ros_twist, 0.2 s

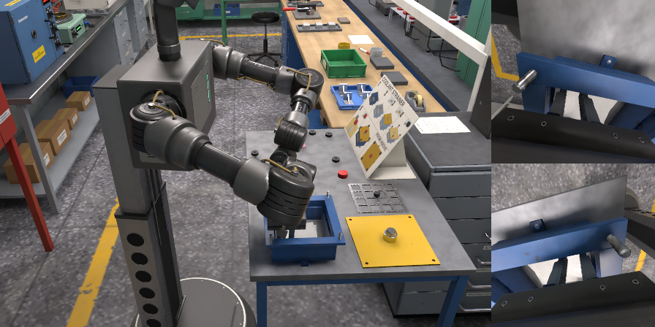R 399 -159 902, -3 17 -99, -99 -15 0, 23. L 384 -56 902, 2 -17 -99, 99 16 -1, 23. Base. Camera 441 -1151 1814, -13 83 -54, 99 14 -3

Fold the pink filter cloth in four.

right_twist: {linear: {x: 0.033, y: 0.006, z: 0.177}, angular: {x: 0.00, y: 0.00, z: 0.00}}
right_gripper: {position: 0.023}
left_twist: {linear: {x: 0.032, y: 0.004, z: 0.176}, angular: {x: 0.00, y: 0.00, z: 0.00}}
left_gripper: {position: 0.023}
cmd_vel: {linear: {x: 0.000, y: 0.000}, angular: {z: 0.00}}
